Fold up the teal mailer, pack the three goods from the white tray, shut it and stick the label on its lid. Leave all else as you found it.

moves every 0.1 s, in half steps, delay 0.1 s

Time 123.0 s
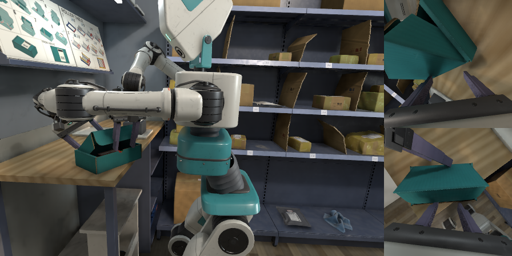C512 R435567448480596519571501570060e451470504 L400571466532575557419553475098e432515375

hold
hold
R499504494490504505500
R496510488477506514500
R494514491467502522500e515480543
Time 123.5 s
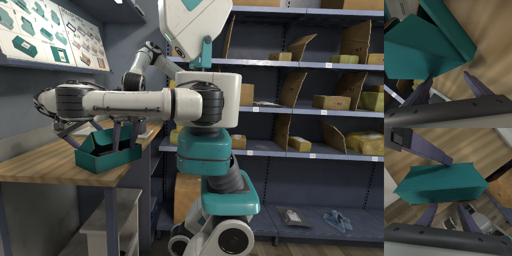C512 R435568447479597516572504569060e451470505 L400571466532575557419553475098e432515375

R493514496463498524500
R487508506473494516500 L502498504505506496500
R479502515490492505500 L504496509510508492500
R474500519497494501500 L498498511510504492500
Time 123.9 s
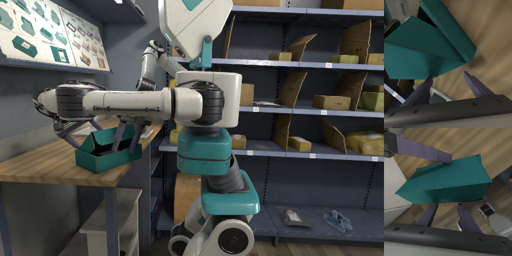C512 R434570447465593492569531566060e454467515 L400570467534574558419555478098e432516376

R472500522502496501500 L494500506506498494500
R469502523502496501500 L493504503501496498500
R468500525502496501500 L492508502497498501500
R469502526503492502500 L494514498492500505500
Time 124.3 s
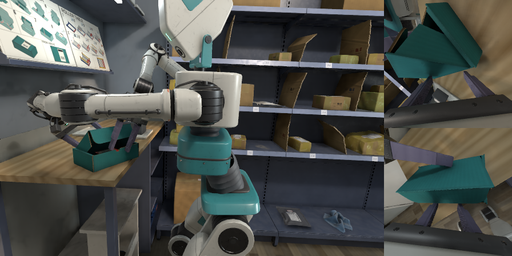C512 R429570450466593489566532568060e454469522 L398569469536569563422560480098e431518379

R472502522507488504500 L498520496489502510500
R474502519507488507500 L504526493488506511500
R477500514506492506500 L508530491488510511500
R477498514506496506500 L510532492
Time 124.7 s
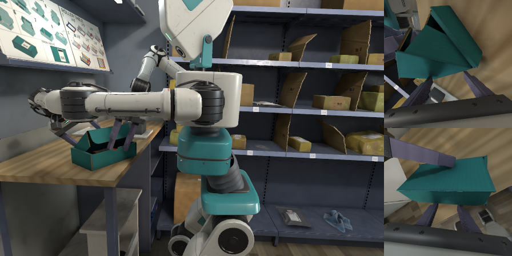C512 R427571452468594488560530574059e454471526 L396568469532572562421556476098e431517380

hold
R475498513
hold
hold
R488500507502500504500 L505516496495504504500
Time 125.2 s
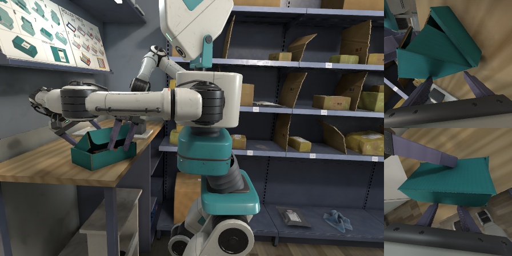C512 R427571452468594488559529575059e454471526 L396568469532572561420556476099e431516380

R500500500500500500500 L503502499500502500500
R501500498 L507492500502502494500
R502498497503498502492 L514488500502500489500
R509492489516498501500e498480451 L519490500502500485500
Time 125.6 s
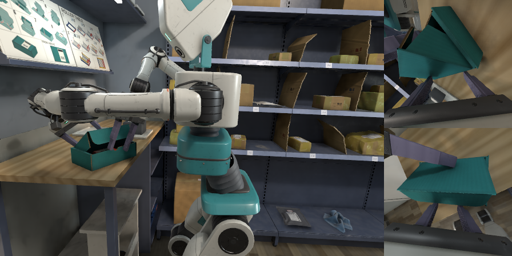C512 R427571452469594488560529575060e453471526 L397568469535570562423559476098e431517380

R513484480528496497484e497474420 L517498499502500485500
R508462469531492492500 L510500499502500489500
R503440466530490486496
R505430484523492486500
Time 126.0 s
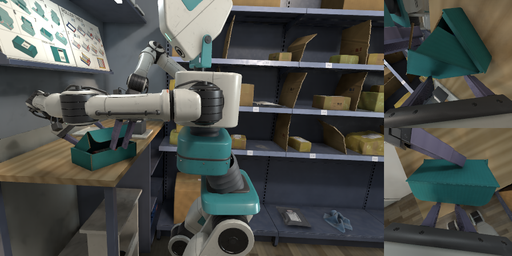C512 R429566448472596503557514581044e453467513 L400566469541565564429567477098e431519380

R507434504514496490500
R505460510
R501488506503500499500
hold
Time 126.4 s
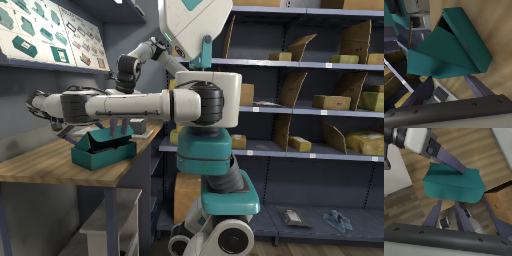C512 R430553447479597514555500584040e455464508 L400566470541565563429567477098e431519381

hold
hold
hold
hold
R484510511 L498504499498502503500
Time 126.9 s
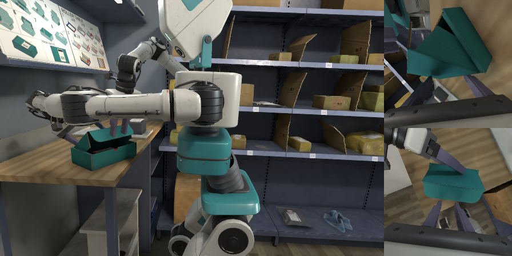C512 R430553447479597515555499584040e455464508 L400567469541565563429567477098e431519381

R468520520499500502500 L498506499498502506500
R472524518 L500506500500502504500
R485522509 L501504498
R487522509500500500500 L503504499502502501500
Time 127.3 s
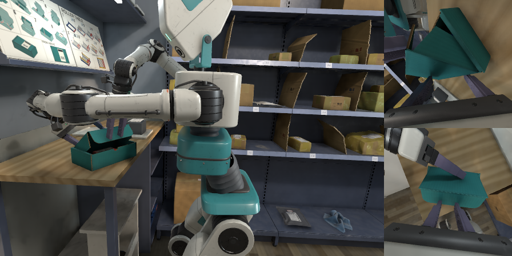C512 R426557450478597514555500584040e453467510 L400567469540567562427565477098e431519380

R487522509 L503506499502504504500
R488522507 L503508499502504504500
R492522505 L503508499503504502500
R496526502 L503508499501506506500
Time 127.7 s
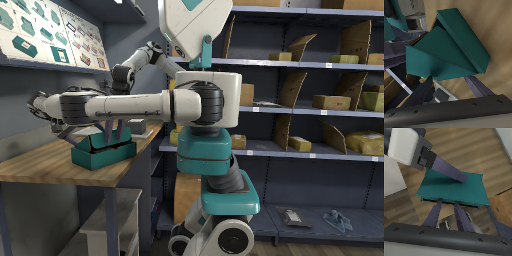C512 R423562451478597514554500584040e452469511 L400568469540566563426564480098e431519380

R500528500 L504508498498508511500
R503526499 L504510498498506511500
R503520499 L504510498500506507500
R501512498 L501508498
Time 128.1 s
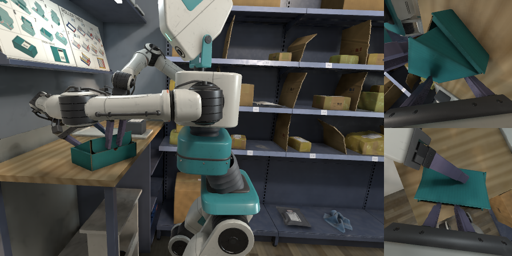C512 R424568451478597514555500584040e450471510 L401570469539569561421560484098e432520379

hold
hold
hold
hold
R500498500 L498506499495502504500
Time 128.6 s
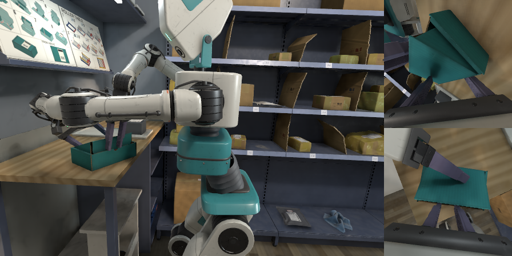C512 R424569451478597514555500584040e450472509 L401570469540569561421559485098e432520379

R503498499 L496510500492502509500
R510496495 L497510501491502511500
R516494489 L499510497492502509500e497480501
R521494485e506490483 L499510497490502508500e499480502
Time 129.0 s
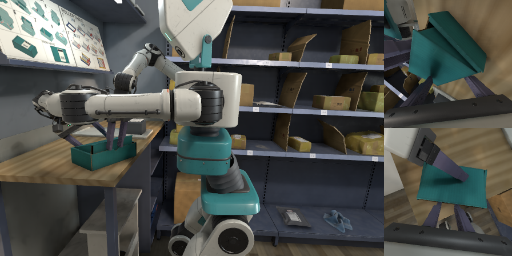C512 R425568450478597514554500584040e450471509 L401571469537573557418555483098e431518380

R524494485 L498510496488502511500
R517496487 L498510496487502513500
L498514496488502511500
L499516497486502510500
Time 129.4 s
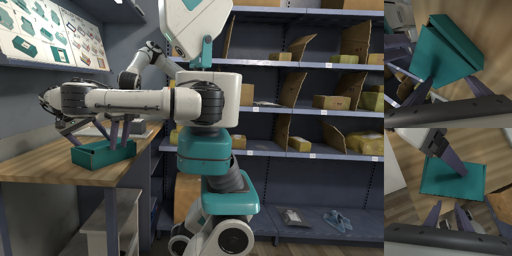C512 R429567448478597514555500584040e451469506 L401573468532580551414547480099e431514380

L498516496486502510500
L498512496486502510500
L498510496488502511500
L498512496491500506500
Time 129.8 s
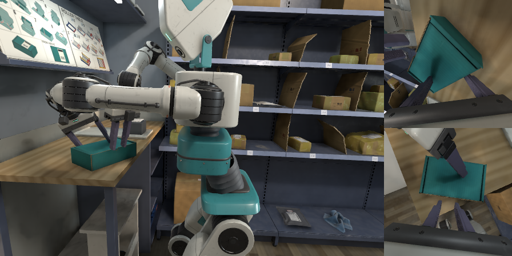C512 R429567448478597514555500584040e451469506 L401574468528586543411540477099e431511382

L498514496495500504500
hold
hold
hold
R511504519 L501510498503502499500
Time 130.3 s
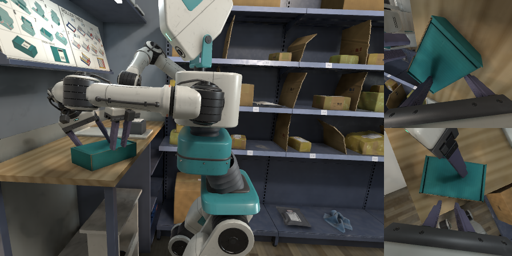C512 R429567448478597514555500584040e451470506 L400574468527587542411539477099e431510383

R524512541 L501506498510502495500
R530520557 L501502498513500494500
R532528561 L500498500513500494500
R524536551501500498500 L500496500509502496500
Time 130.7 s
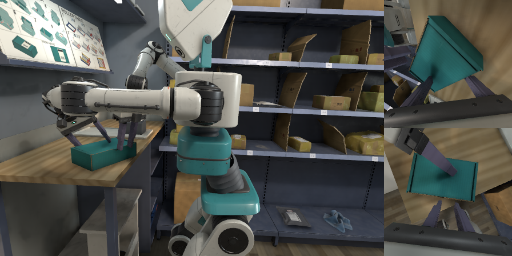C512 R435570457478597514555501584040e452468512 L401574468531581549413545480098e431514381

R514536537
R502524523
R494508513500498500500 L499500502499498502500
R493500519500490500500 L500500504500490500500
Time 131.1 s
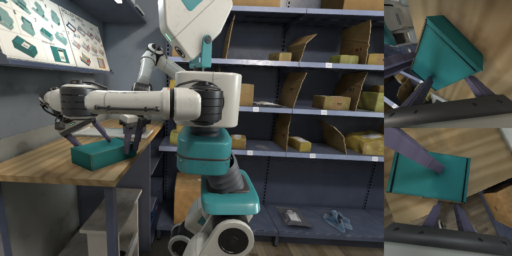C512 R437577464478597514554500584040e452470518 L401574468533580551413547482098e431515380

R494500532500480500500 L498500506500480500500
R494500543500472500500 L496500507500472500500e502488463
R493500548502468501500 L496500510500468500500
R489500550502468501500 L496500510501468498500
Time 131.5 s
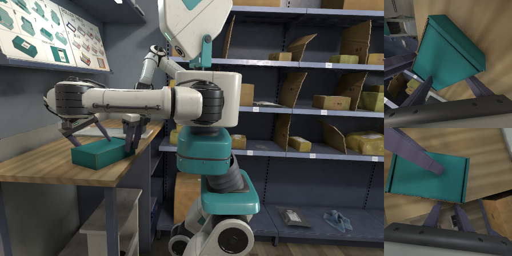C512 R435576472477597510539500592040e454470527 L400573469523580555417546468098e432514375

R486500548500468500500 L495500508501468498500
R486500541500472500500 L493500507500472500500
R488500533502478501500 L497500505500478500500e502480489
R492500521502486501500 L496500502501486498500
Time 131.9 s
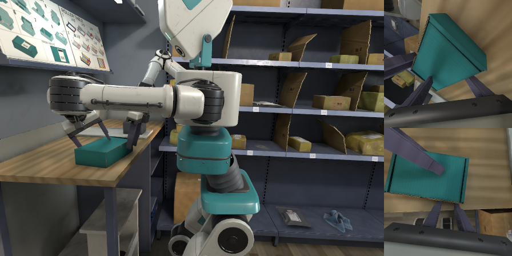C512 R433577482475597504518500598040e460473542 L399573471510580559427546450098e433511369

R495498511500492500500 L497496501501492498500
R506488506500496500500 L496480502
R516476505e521482508 L494460501500498500496
R519456512 L493452493
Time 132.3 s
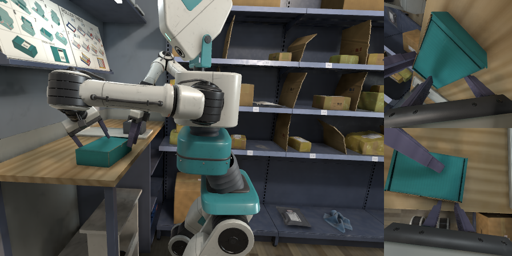C512 R433575484474597503512500599040e463474547 L398570472507579560430547446098e433508368

R515442521 L494456487497500501476
R513436527 L494456480491496506500
R511440528 L497456475483490513467
R506464516 L503468473472484518500
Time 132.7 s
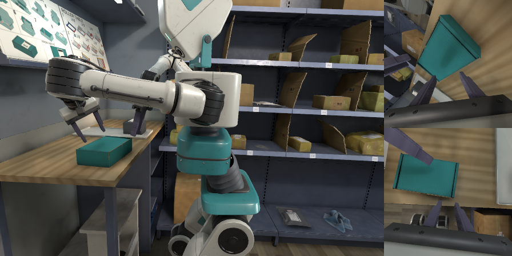C512 R436562489474597503512500599040e473470553 L397560468503582557430542442064e434502366

R502490504 L505486477467482522462e520412525
L506496480464480522500
L506496480464480522483
L505496482474484519500
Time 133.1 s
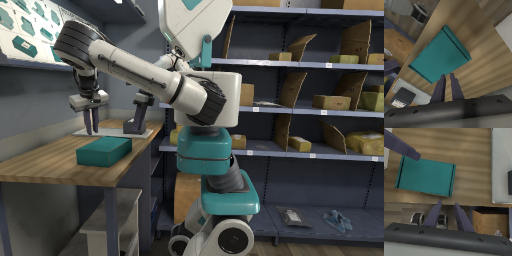C512 R437559490474597503512500599040e477470556 L398557463482593533435514425006e438484371

L501496487483490513500
L500498493491494506500
L501500498496498502500
L502502501
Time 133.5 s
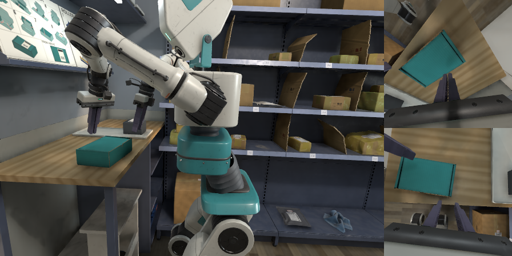C512 R437559490474597503512500599040e477470556 L398556461472594521440500420003e442476377

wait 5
L502500501
hold
hold
hold
B497500495
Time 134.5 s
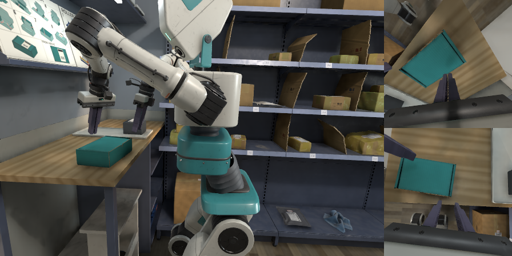C512 R437559490474597503512500599040e477470556 L399556461472594521440500420003e442476378

B489500483
R502498501 L502498501 B478501466
R505498503 L504496505 B468501450
B462502440
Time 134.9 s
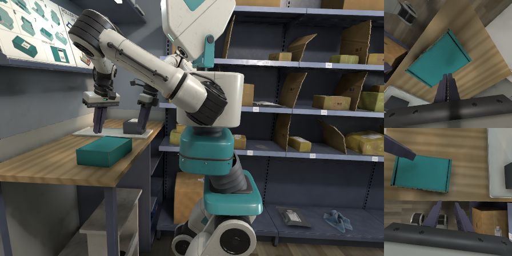C512 R444559495475597504517500599040e487470558 L404557467473594522436500423003e443476382

B460502438
B463502441
B469502451
B478501465
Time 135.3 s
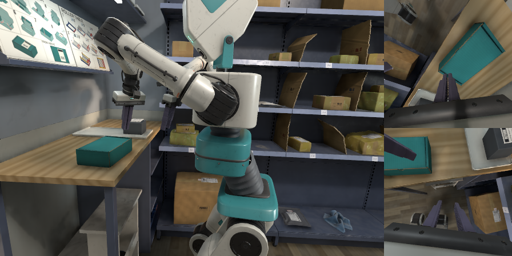C512 R472559506476597509535500594040e526470561 L428556487478594526423499437003e450476396

L497502498 B490500483
hold
R496502500 L494504498
hold
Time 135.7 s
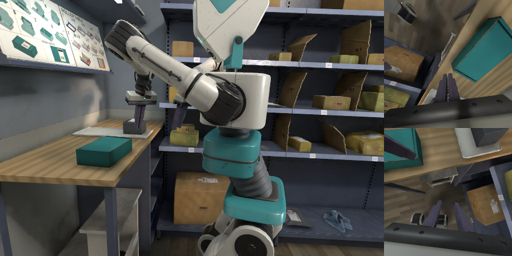C512 R482559509476597511541500591040e540470560 L437556493479594528419499442003e453476401

hold
hold
hold
R489500517506494502500 L493500488500498500500
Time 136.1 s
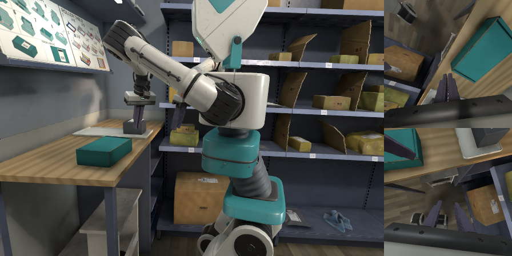C512 R482559509476597511541500591040e539470560 L436556493479594528419499442003e452476400

R478502538513484501500 L485500476500494500500
R461504565524474503500 L473500461500492500500
R444504588533464504495e499524516 L462500448500488500500
R436502601537458505500e502546530 L459500441500486500500
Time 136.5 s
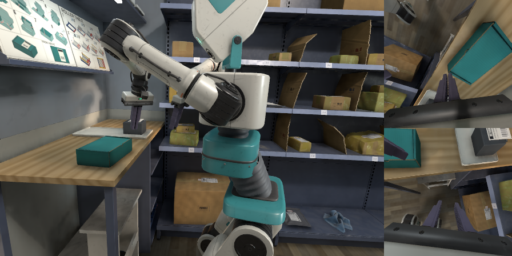C512 R477560517473595517530491595040e539472561 L433556488478594527421500439003e452476396

R432504606539456506491e506556535 L457500442498488499500
R432504611541456507500e512562534 L457500442498488499500
R431504612543456506487e519562533 L458500440500486500500
R434502612542454508500e528564530 L459498438500486500500
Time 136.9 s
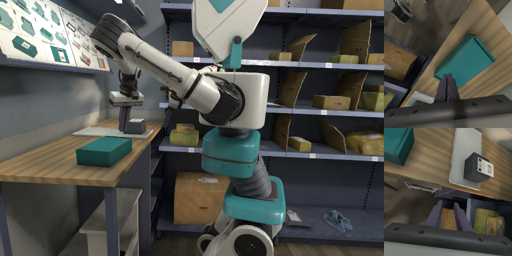C512 R462561540462586533500464593031e541483568 L424556474476594525427500431003e451476385

R434502612541454507500e538562529 L460500439498486499500
R435504613541454507500e540558523 L459500441498486499500
R435504613542454508500e539554518 L460500444500488500500
R432502611542454508500 L469500456500490500500
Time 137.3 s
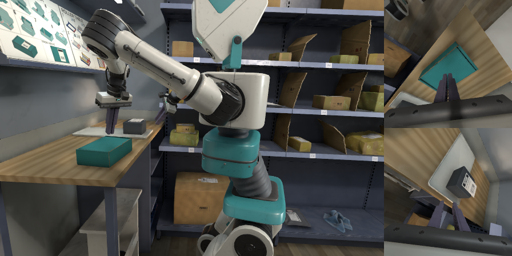C512 R447562565445573541472437573027e548496574 L415556461474594522435500424003e451477375

R428502609541456507500e516536508 L479500473
R428502601536458506500e504528505 L490500486499496502500
R431502589533462507500e489528502
R444500566525472506500e487526501
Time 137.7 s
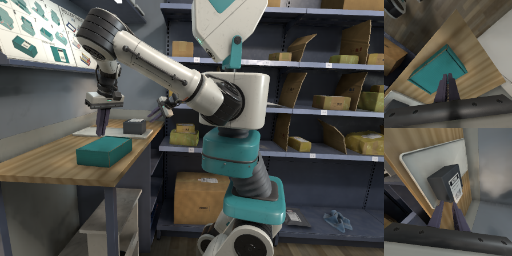C512 R432563588429558540456419539027e551504576 L410556454473594521439500421003e452478370

R461500542516482505500e484514499
R479498518508490503500
R492498505
L500498500
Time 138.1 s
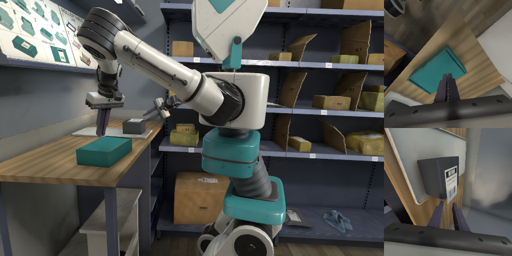C512 R423563599421551536454414521027e548507576 L410556454472594521439500420003e452478370

hold
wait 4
L498500499
hold
hold
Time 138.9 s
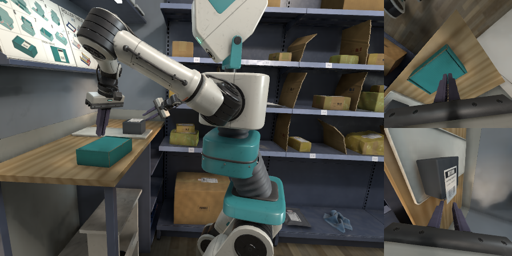C512 R423563599421550536454414521027e548507576 L410556454472594521439500420003e452478370

hold
R478506512500494500497
R457512523500488500500
R455514519e462510492
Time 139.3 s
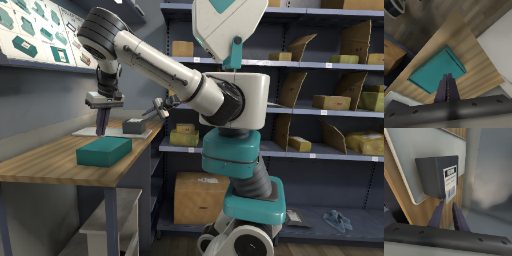C512 R420564601420550533453414519026e546507575 L410556454472594521439500420003e452478370

R466510509e468516494
R482506503e482506495
hold
hold
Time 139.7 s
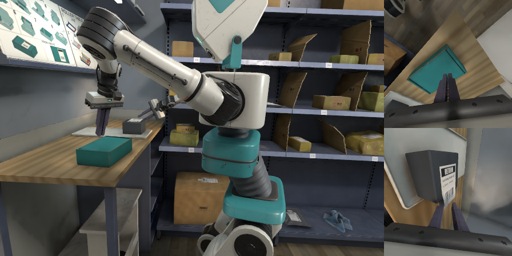C512 R414566602420551531453414518024e539508574 L410556454472594521439500420003e452478370

R502498501502498501476
hold
R500500500500500500500
hold
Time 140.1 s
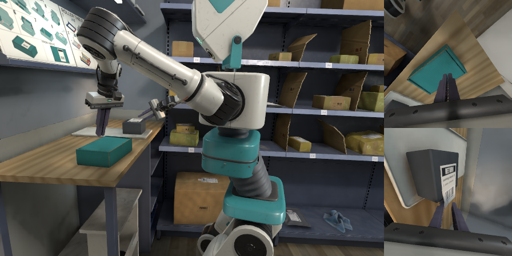C512 R414566603419550531453413517012e539508574 L410556454472594521439500420003e452478370

hold
hold
hold
hold
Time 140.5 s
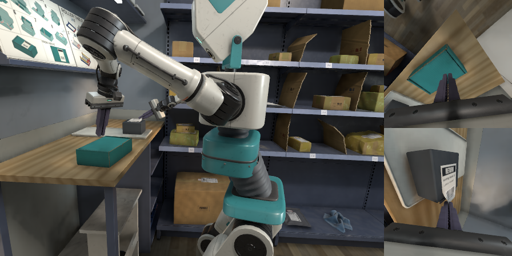C512 R414566603419550531453413517002e540508574 L410556454472594521439500420003e452478370

R498486499
R498474499
R500466500
R500464504
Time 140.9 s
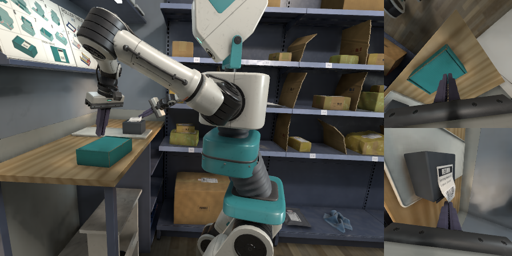C512 R414562602419550531453413517000e540507574 L410556454472594521439500420003e452478370

R499466502
R499468497
R497478482499494502500
R495490463499488502500
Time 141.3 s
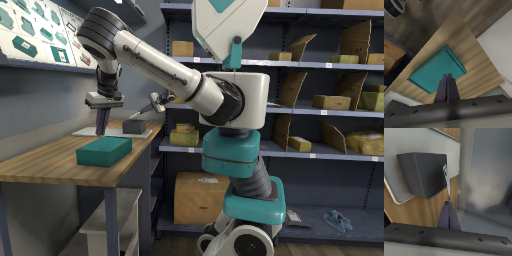C512 R414554602419550530453413517000e541503574 L410556454472594521439500420003e452478370

R490496434500478500500
R486496406498468499500
R483496392497462501500e500500500
R482498387499460502500e497510501
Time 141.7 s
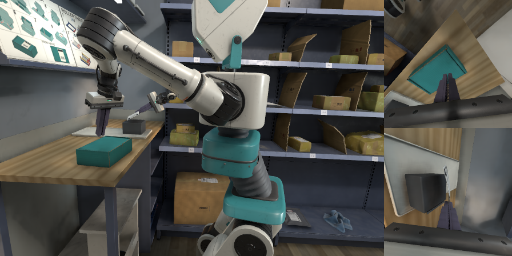C512 R411553585415550514451414509000e542501574 L410556454472594521439500420003e452478370

R484504383500460500500
R483502382500460500500
R481504381499458502500
R483506382499458502500
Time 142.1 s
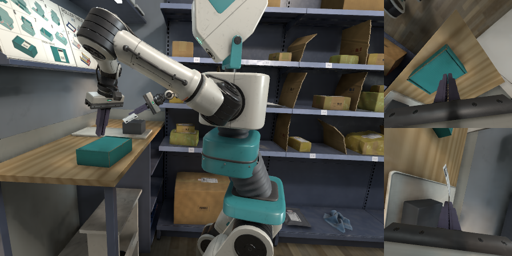C512 R407553560414550487451413494000e540504573 L410556454472594521439500420003e452478370

R484506383500460500500
R484504380502460501500
R483504382502460501500
R482504384502458501500e441528474
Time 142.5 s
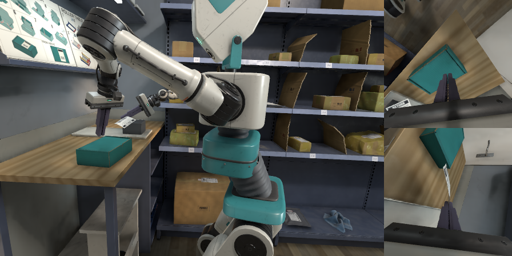C512 R404555533422549462455413479000e532512572 L410556454472594521439500420003e452478370

R482504384500458500500
R482502384500460500500
R483502385502460501500
R483502385502462501500
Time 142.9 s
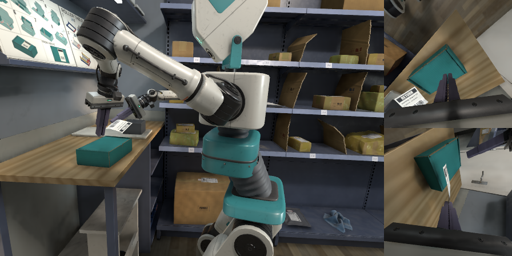C512 R400555507438550440464413466000e518518564 L410556454472594521439500420003e452478370

R483502389500464500500
R485502398500466500500
R489502424502474501500
R492502452502484501500
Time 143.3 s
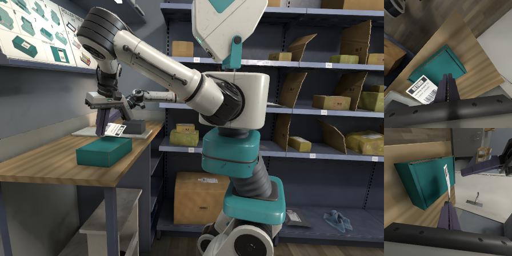C512 R397556484456550425474413457000e502522550 L410556454472594521439500420003e452478370

R497502479500492500500
R500502493
hold
hold
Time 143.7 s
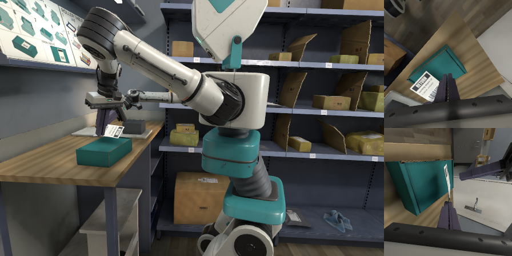C512 R396556479460550423477413456000e497523544 L410556454472594521439500420003e452478370

hold
R499500502
R499504502 L502502504
R500526500e497506498 L508506524
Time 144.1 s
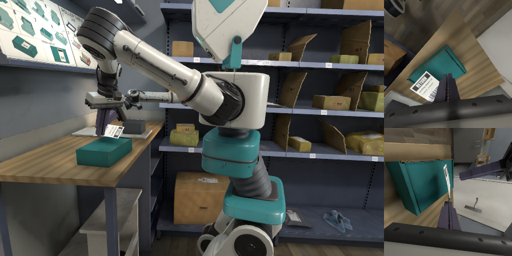C512 R396556480460550423477413456000e497523544 L410556454472594521439500420003e452478370

R498550499 L518512550e494494546
R497550501 L528522575e493494571
R499534502 L534530588498500499500e493502586
R500518500 L527534569e494510569
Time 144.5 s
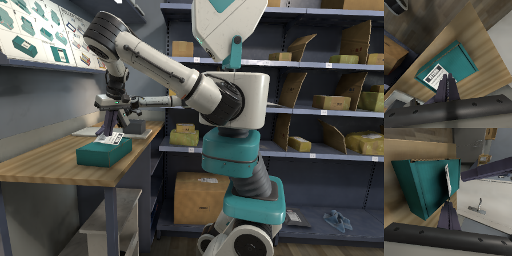C512 R396565480460550423477413456000e497526543 L414560466473594520439500420003e450477379

L516534541e494512539
L506530516e495512516
L501528503e495512504
L500524500e497508501
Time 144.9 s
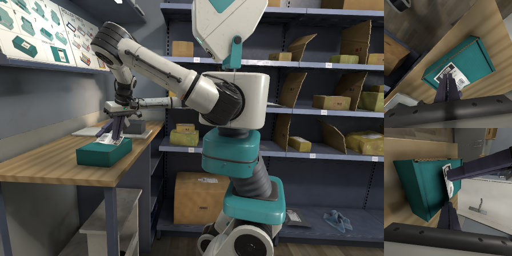C512 R396566479460550423477413456000e497527542 L417567474473594520440499420003e449480391

L501522498e497506501
L500518496e497506501
Le498504499
hold
